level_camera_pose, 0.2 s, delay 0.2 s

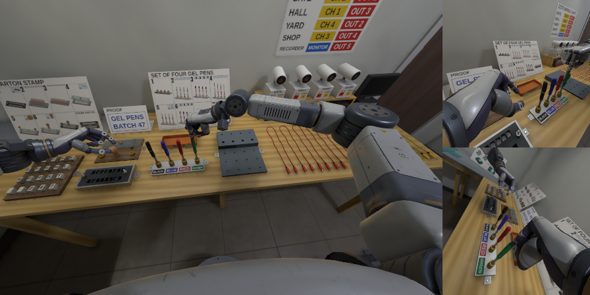R -109 401 409, -31 95 -2, -93 -30 23, 0, tips 21 44 80, 17 49 125, 6 44 74, -10 40 66, -23 39 59. L -408 402 361, 72 68 12, -13 30 -94, 10, tips 15 -29 124, 15 -64 125, 7 -44 74, -10 -40 66, -21 -39 60. Base. Head -7 49. Camera 575, 0 75 66, 100 0 0
R473600352469595498407470523000t500500500i500500500m500500500r500500500l500500500 L398600340572568512487530406010t500500500i500500500m500500500r500500500l500500500 B500500500 E500500

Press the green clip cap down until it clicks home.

R473597352470596498407472523000i500497499 L398601341572568512487530406010m500500499
